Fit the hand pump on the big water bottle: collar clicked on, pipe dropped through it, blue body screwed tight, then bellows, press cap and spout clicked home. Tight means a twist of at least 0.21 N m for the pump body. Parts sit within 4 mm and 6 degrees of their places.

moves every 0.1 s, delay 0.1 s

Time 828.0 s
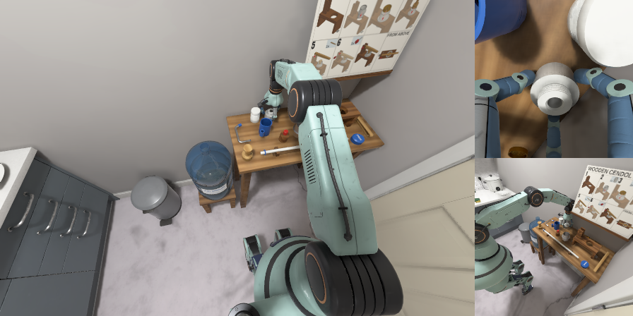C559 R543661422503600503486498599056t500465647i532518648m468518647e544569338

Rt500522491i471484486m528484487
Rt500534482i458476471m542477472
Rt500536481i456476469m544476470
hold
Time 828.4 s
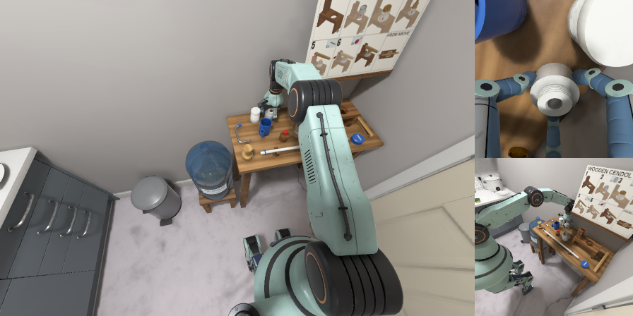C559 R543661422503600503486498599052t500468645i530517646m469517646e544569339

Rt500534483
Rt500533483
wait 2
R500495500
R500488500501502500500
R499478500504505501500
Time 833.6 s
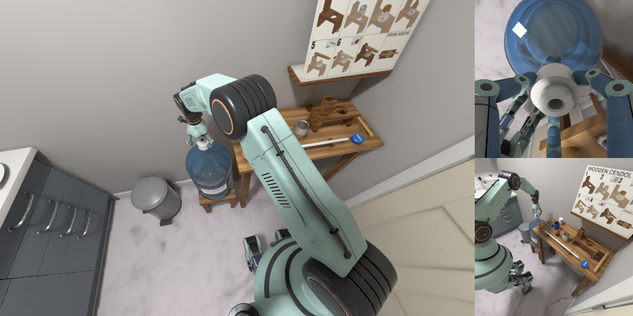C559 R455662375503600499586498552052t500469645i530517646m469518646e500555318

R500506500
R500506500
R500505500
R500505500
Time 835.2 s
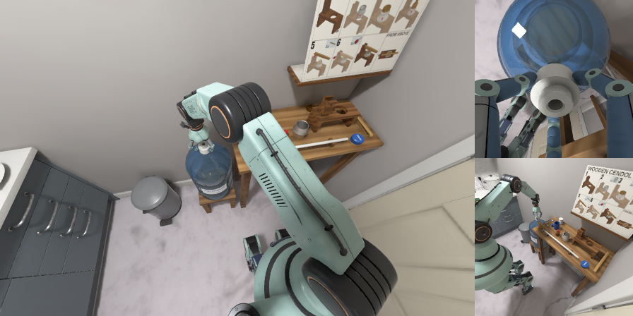C559 R455671375503600499586498552052t500468645i529517646m469518646e499560320

R500513501t500533483i458475471m543475471
R500515501
R500517501
R500519501
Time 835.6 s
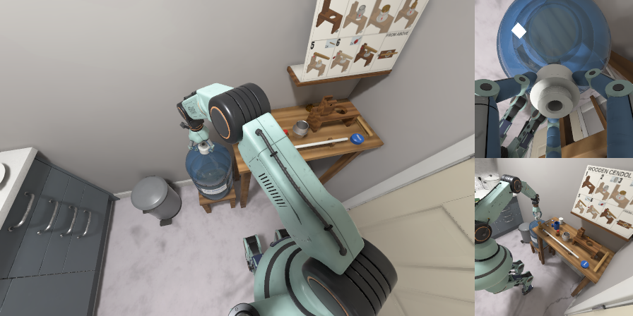C559 R454671376503600500585498552052t500469645i529517645m468517645e498561321

R499502502
R499501501
R499503501
hold
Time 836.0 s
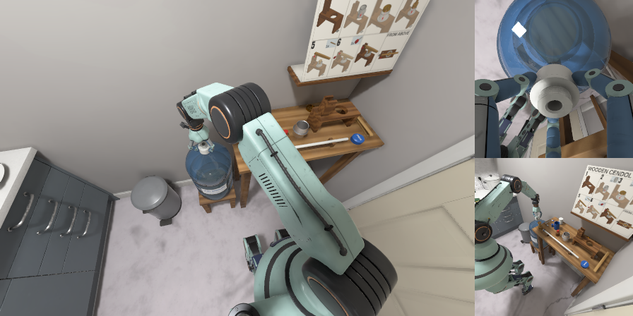C559 R455671375503600499585498552052t500468645i529517645m468517645e499560320

hold
hold
R500502501
R500501501499501500500t500526489i466480481m535481482
Rt500509497i487493496m513493496
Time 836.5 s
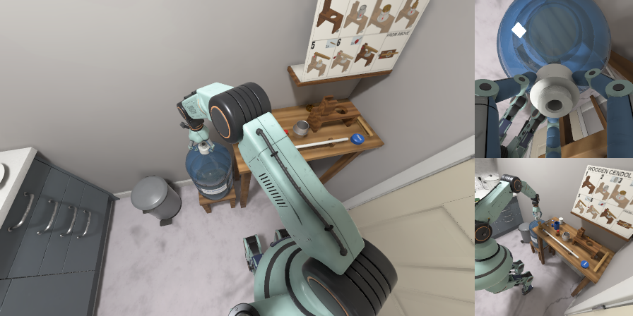C559 R455671375503600499585498552052t500468645i529517645m468517645e499560320

Rt500499500i500501500m499500500
Rt500497500i502502500m498501500
Rt500496500i504502500m497502500
Rt500492501i508504501m495504501
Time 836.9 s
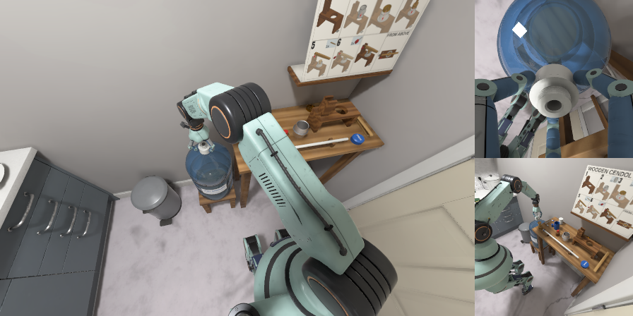C559 R455671375503600499586498551059t500464645i532519646m465519646e499560320

Rt500492501m494505501
Ri504502500m498502500
Rt500498501i501501500
Rm501500500
hold
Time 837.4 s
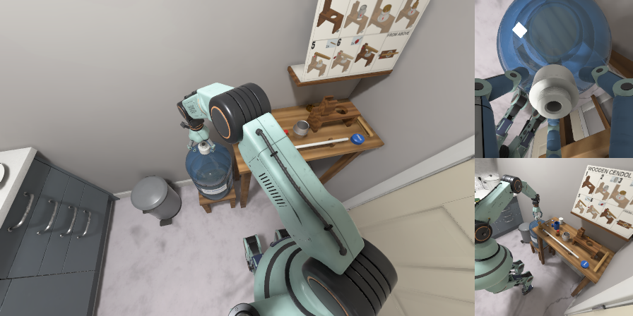C559 R455671375503600498586498551072t500457647i538522646m461522646e499560320

hold
R500494500
R500486500501499500500
R502475499503496502500
R505466499505493505500t500506500i495497500m505497500
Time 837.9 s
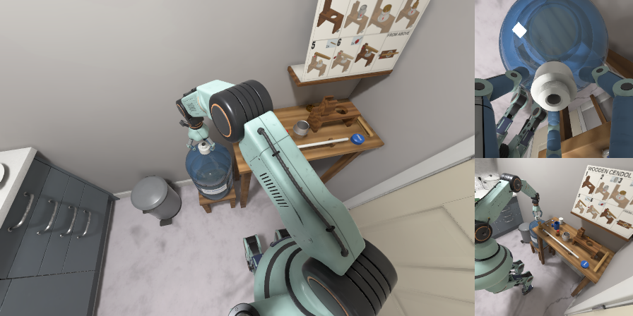C559 R456663375501600502584498555072t500457647i538522646m462522646e501555318

R511464499509490508500t500512500i490494500m510494500
R516466499513487510500t500512500i490494500m510494500
R523470497516486511500t500511500i490494500m510494500
R531473496518487510500t500505500i496497500m504498500
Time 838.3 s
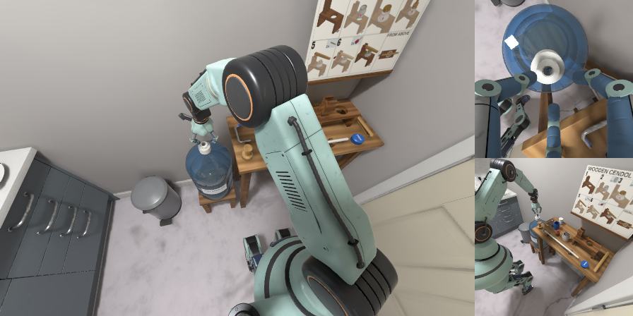C559 R462650375486597518574498568047t500470647i527516647m472516646e511534310

R541474495518487506500t500503500i496497500m504498500
R549476495515486500500t500504499i496498499m504498499
R555478496511485495500t500511496i487493495m513493495
R559482496507485491500t500499500i499500500m501499500
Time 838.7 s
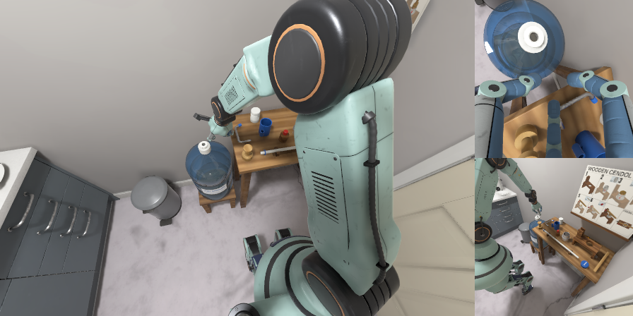C559 R482639374478590536558482580032t500477645i521512645m479512645e526519300

R561486496505486488500t500496501
R562489496504486487500
R563492496503487487500
R564495496502488487500
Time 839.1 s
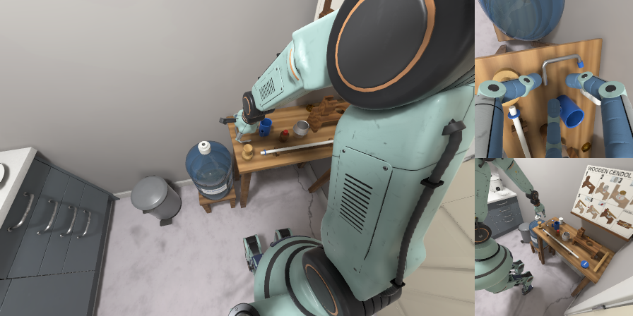C559 R509634372486591539535468588037t500473646i522513646m477513646e537512292

R563499496501488487500
R563501496501488487500
R563504496499489486500
R563507496497489486500i501500500
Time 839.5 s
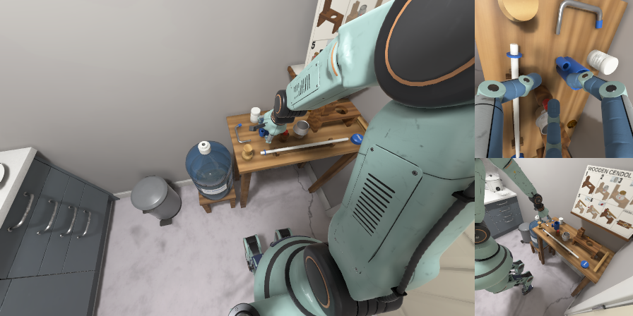C559 R537634370496592539512462591037t500473646i523513646m477513646e544509289

R562513497493489488500
R559518498490489489500
R550524499491488491500
R538529498493489493500
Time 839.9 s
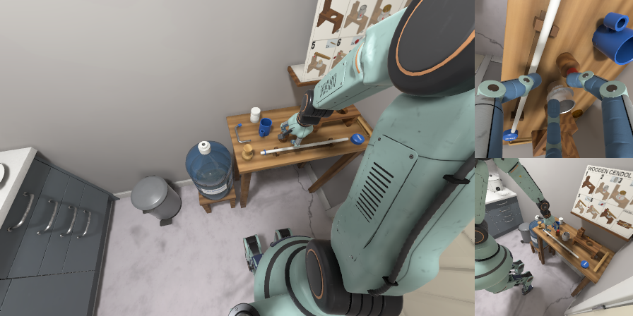C559 R562641368505596529490471595038t500473646i523513646m477513646e550513296

R522525498495493495500
R510516499498496497500
R503508500
hold
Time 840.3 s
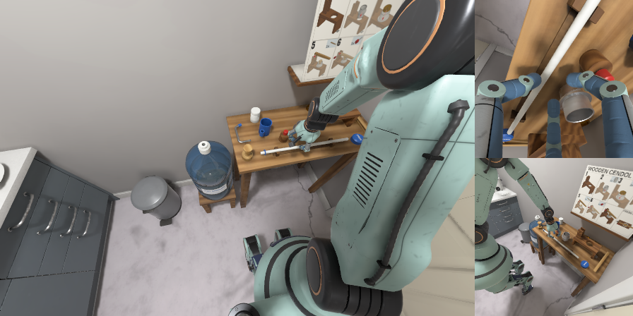C559 R568649368507596526481476595038t500473646i523513646m477513646e553517303

hold
hold
R500504501
R500509501
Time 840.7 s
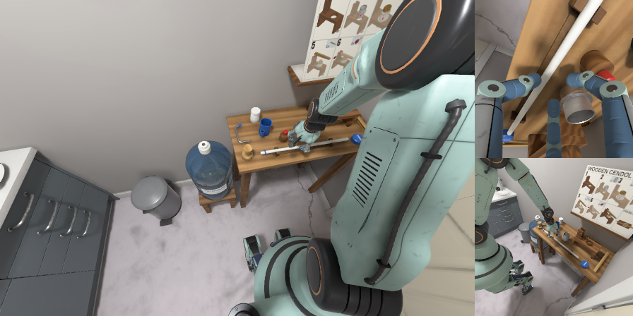C559 R568650368508596526482476595038t500473646i523513646m477513646e553518303

R500513502
R500515502
R500515503
R501513503
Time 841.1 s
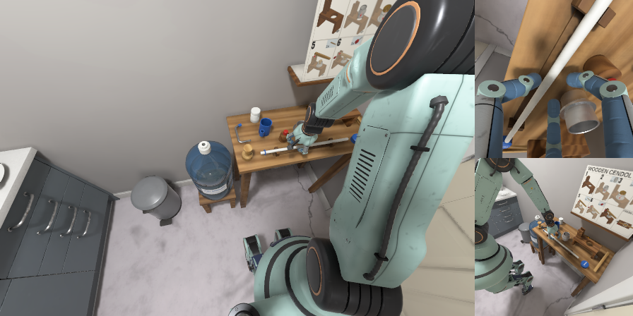C559 R568656369508596526482476595038t500473646i523513646m477513646e554521308

R501510502
R501508502
hold
R500501500
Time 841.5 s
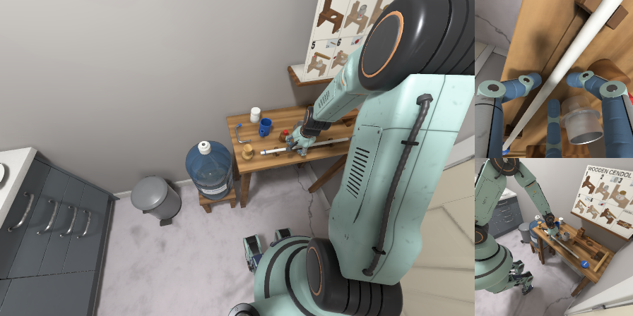C559 R569659370508596526482476595038t500473646i523513646m477513646e554524311

Rt500504500i496498500m504498500
hold
Rt500504500i496498500
Rt500504500i496498500m504498500
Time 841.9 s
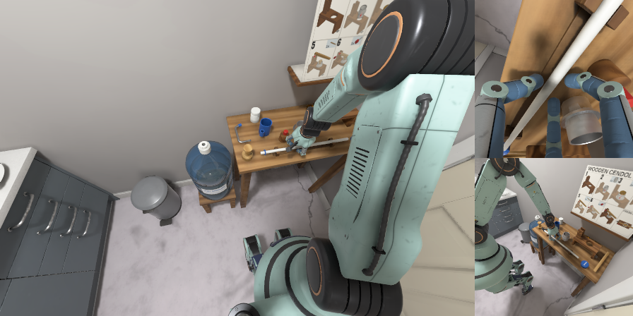C559 R568659370508596526482476595030t500477646i520512646m480511646e554524310

Rt500504500i496498500
Rt500504500i496498500m504498500
Rt500504500i496498500m504498500
Rt500504500i496498500m504498500
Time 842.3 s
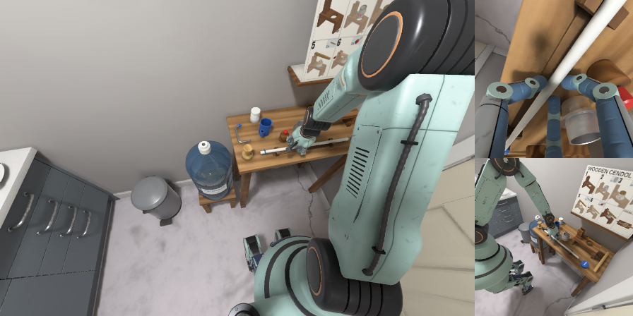C559 R568659370508596526482476595020t500482647i516510647m485509646e554524311

Rt500499500i496497500m504498500
Rt500499500i495497500m501499500
Ri495496500m499500500
Ri495496499
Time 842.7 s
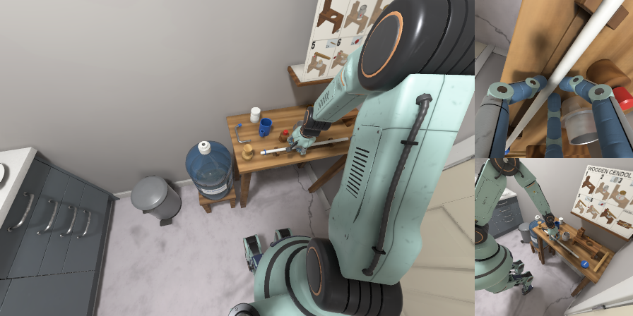C559 R568659370508596526482476595018t500481647i512508648m486508647e554523310

Rt500504499i496497498m503498499
Rt500510496i489493493m512493494
Rt500516492i483489488m518489489
Rt500517491i482487487m516490489
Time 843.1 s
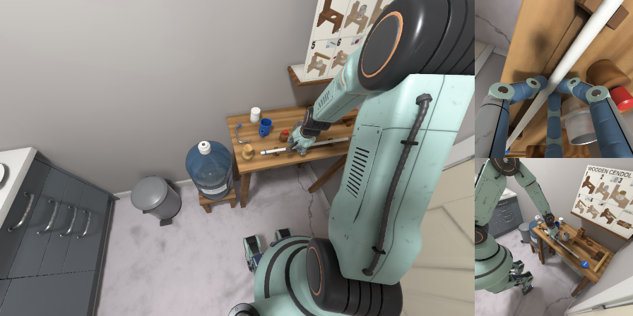C559 R568659370508596526482476595008t500482646i506506645m493506644e554524310

Ri485488489m514490491
Rt500516492
hold
hold
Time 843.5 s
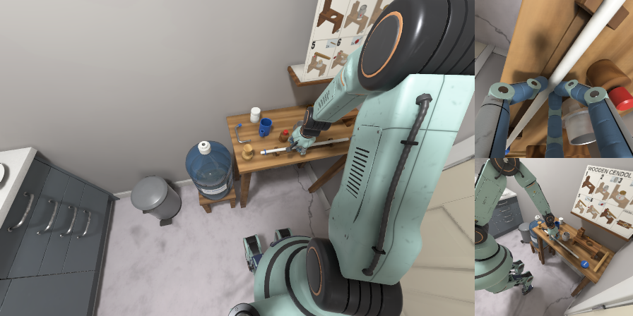C559 R568659370508596526482476595007t500483646i505506644m493506644e554524311

R500498500
R499495501
R499490501
R499485502501501501500
R497478505503504502500
